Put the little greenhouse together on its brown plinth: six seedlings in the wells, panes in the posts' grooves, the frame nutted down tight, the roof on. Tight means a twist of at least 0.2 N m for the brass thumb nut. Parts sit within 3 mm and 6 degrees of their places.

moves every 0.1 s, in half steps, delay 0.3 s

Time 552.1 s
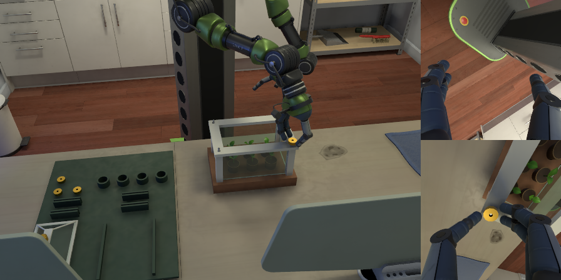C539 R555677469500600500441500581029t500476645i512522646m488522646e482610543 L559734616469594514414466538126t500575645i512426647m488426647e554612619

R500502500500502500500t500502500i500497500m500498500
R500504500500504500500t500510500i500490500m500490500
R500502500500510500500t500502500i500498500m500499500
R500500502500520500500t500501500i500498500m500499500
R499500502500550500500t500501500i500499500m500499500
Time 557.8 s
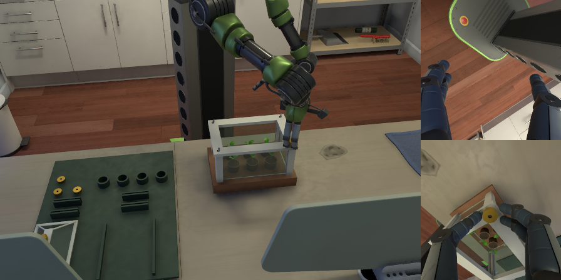C539 R555679468501600499481499402029t500476646i512522646m488522646e501594515 L559734616469594514414466538126t500575645i512426647m488426647e554612619

hold
hold
hold
hold
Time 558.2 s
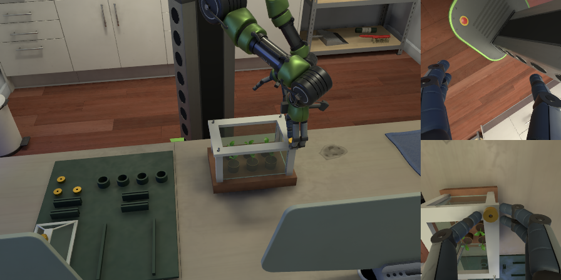C539 R555678469501600500516500401029t500476646i512522646m488522646e505591513 L560734616469594514414466538126t500575645i512426647m488426647e554612619

R496502501498486500500t500502500i500499500m500499500
R492504502499474502500t500505500i500495500m500496500
R493504504500474502500t500505500
Rt500505500m500496500
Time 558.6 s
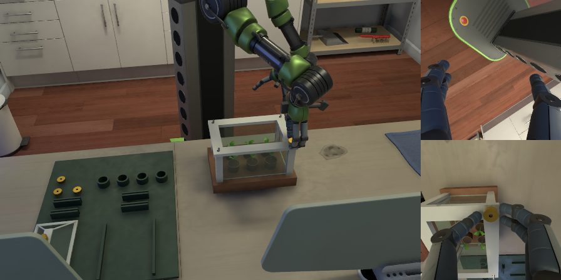C539 R555678469500600500518500402029t500476646i512522646m488522646e505591513 L559734616469594514414466538126t500575645i512426647m488426647e554612619

Rt500505500i500495500m500496500
R498500500500502500500t500505500i500499500m500496500
R498500500498514500500t500501500i500500499m500496500
R498502500498528500500i500500499m500496500
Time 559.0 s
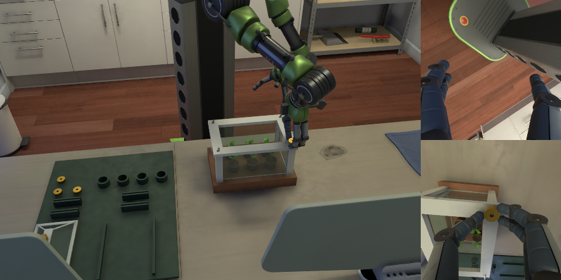C539 R554679469500600500529500404019t500482646i512518647m488517646e507590512 L560734616469594514414466538126t500575645i512426647m488426647e554612619

R496502501500540498500t500506498i500495499m500497499
R497502503500544498500t500515494i500488497m500492497
R497500503500546498500t500523489i500481493m500486493
R499500502500546500500t500524488i500479492m500484493
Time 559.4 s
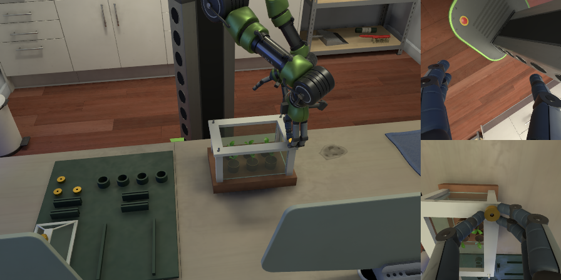C539 R554679469499600500517500401017t500482646i512519646m488514647e505591513 L559734616469594514414466538126t500575645i512426647m488426647e554612619

R499500502500546500500
R499500502500544500500
R497500503500544500500
R499500502500544500500
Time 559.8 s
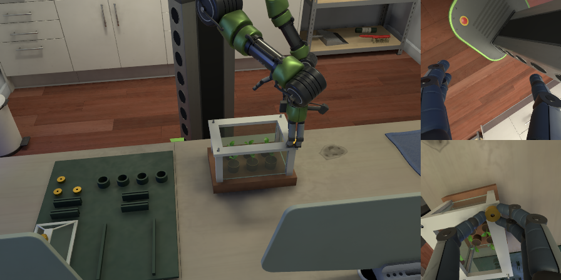C539 R554679469500600500490500400013t500485645i512518646m488513646e501594515 L560734616469594514414466538126t500575645i512426647m488426647e554612619

R499500502500544500500
R499500502500544498500
R497500503500546498500
R497500503500546498500
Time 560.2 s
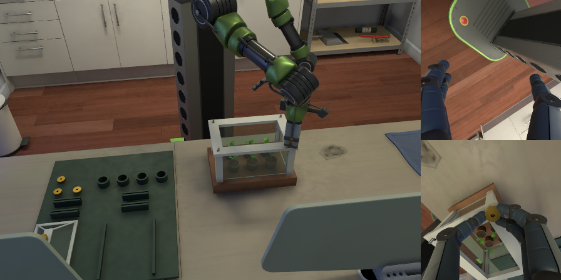C539 R554679469499600500465499406013t500485644i512518646m488513646e498597518 L559734616469594514414466538126t500575645i512426647m488426647e554612619

R496500501500546500500
R498500500500544500500
R498500500500544500500
R498498500500542500500
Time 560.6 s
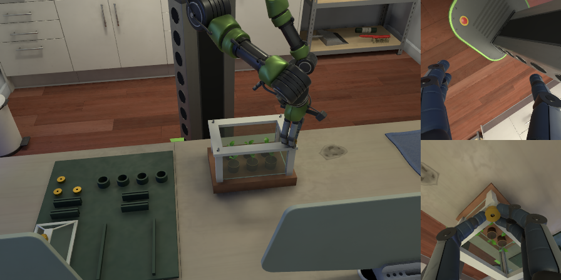C539 R555679469500600499442499419013t500485645i512517646m488513646e494601522 L560734616469594514414466538126t500575645i512426647m488426647e554612619

R497498503500530500500
hold
hold
R496500501
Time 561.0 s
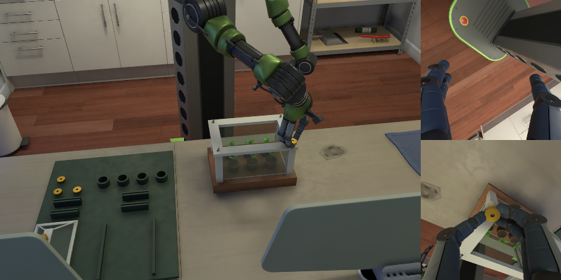C539 R555679469499600500424499435013t500485645i512517646m488513646e491603525 L560734616469594514414466538126t500575645i512426647m488426647e554612619

hold
hold
R496500501500516498500
R496500501501532498500
R496500501502542500500
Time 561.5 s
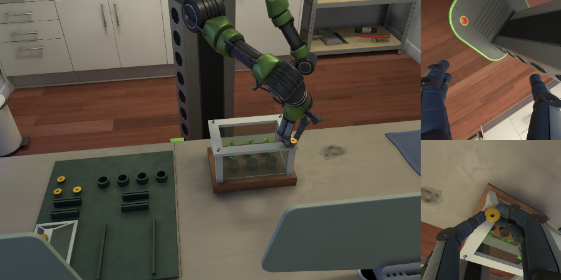C539 R555679469499600499423499437013t500485645i512517646m488513646e491603526 L560734616469594514414466538126t500575645i512426647m488426647e554612619

R496500501500546500500
R496500501500546500500
R496500501500546500500
R496500501500546500500
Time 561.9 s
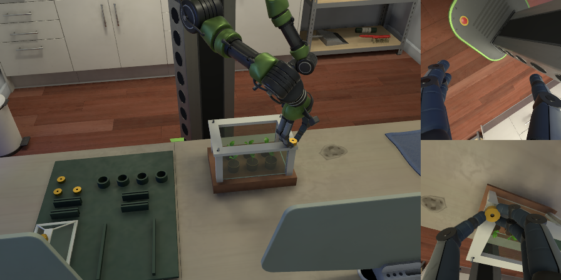C539 R555679469500600500411500454013t500485645i512517646m488513646e488605529 L560734616469594514414466538126t500575645i512426647m488426647e554612619

R496500501500548500500
R496500501500548500500
R494500501500548498500
R496500501500546498500
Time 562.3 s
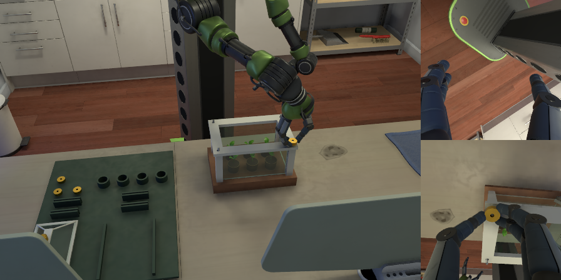C539 R555679469500600500402500479013t500485645i512517646m488513646e486607533 L560734616469594514414466538126t500575645i512426647m488426647e554612619

R496500501500544498500
R496500501500532500500
hold
hold
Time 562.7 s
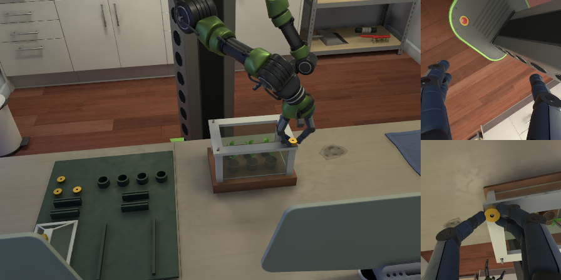C539 R555679469500600500400500505013t500485645i512517646m488513646e484608536 L560734616469594514414466538126t500575645i512426647m488426647e554612619

hold
hold
Rt500512496i500490497m500492497
Rt500499500i500499500m500499500
Rt500499500i500501500m500501500
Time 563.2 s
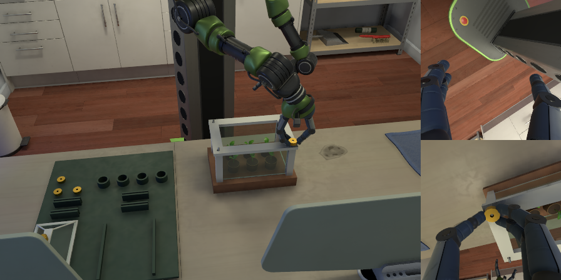C539 R555679469500600500401500513014t500484645i512517646m488514646e484608537 L560734616469594514414466538126t500575645i512426647m488426647e554612619

Rt500498499i500503500m500503500
Rt500498499i500504500m500504500
Rt500493500i500509500m500509500
Rt500491500i500511500m500509500
Ri500511500m500508500
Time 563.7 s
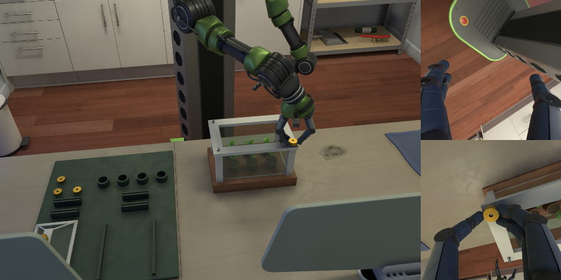C539 R555679469500600500401500513020t500480645i512518646m488516646e483608537 L559734616469594514414466538126t500575645i512426647m488426647e554612619

R499498502t500497500i500509500
Ri500506501m500503501
R499492502
R499480502i500499501
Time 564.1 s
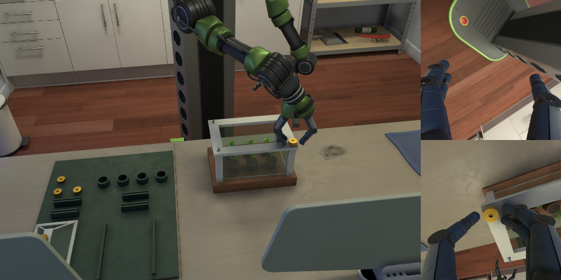C539 R555679469500600500401500513038t500472645i512529646m488525646e483608537 L559734616469594514414466538126t500575645i512426647m488426647e554612619

R498464500i500496500
R498452500i500495500
R498456500i500496500
R499472502
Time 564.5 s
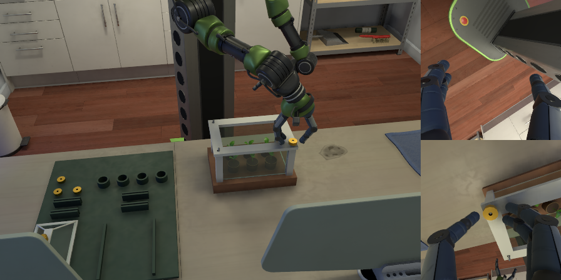C539 R555676469500600500401500513039t500473645i512530647m488526647e483609538 L559734616469594514414466538126t500575645i512426647m488426647e554612619

hold
hold
hold
B500499500
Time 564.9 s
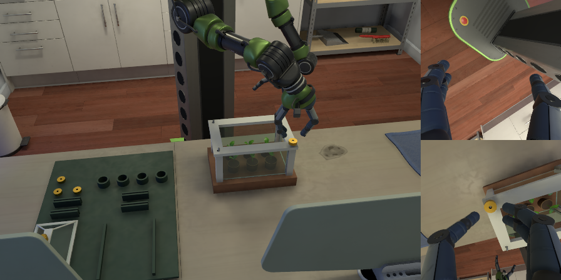C539 R555671469500600500401500513037t500473645i512527647m488526647e483609538 L559734616469594514414466538126t500575645i512426647m488426647e554612619

R498498500 B496492500
R498498500 B490479500
B483465500
B479456499
B478454499
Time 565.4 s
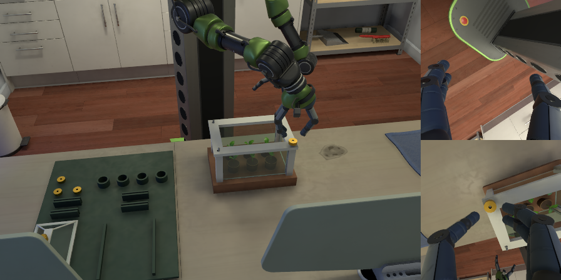C539 R553671469500600500401500513037t500473645i512526647m488526647e478609538 L558734616468594514414465538126t500575645i512426647m488426647e550612618

B480458499
B485468500
B492484500
hold
